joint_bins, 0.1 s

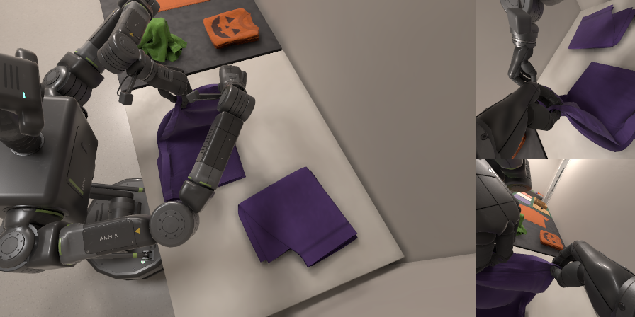R joints 104 -2 -73 61 114 -56 -25, 514 228 1006, -10 35 -93, 9 93 34, 0, tips 18 50 120, 21 60 127, 4 53 124, -13 50 122, -28 52 110. L joints 119 51 -69 136 87 -107 75, 376 185 1006, -1 15 -99, -100 7 2, 0, tips 15 -46 122, 26 -59 126, 4 -60 126, -13 -53 122, -27 -53 109. Torso joints 171. Base. Camera 509 -327 1682, 4 42 -91, 100 -7 2

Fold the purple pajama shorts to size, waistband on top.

122 136 130 135 129 130 126 0 128 128 128 128 128 128 128 128 128 128 128 128 128 128 128 135 118 114 123 127 132 133 0 128 128 128 128 128 128 128 128 128 128 128 128 128 128 128 129 128 128 128
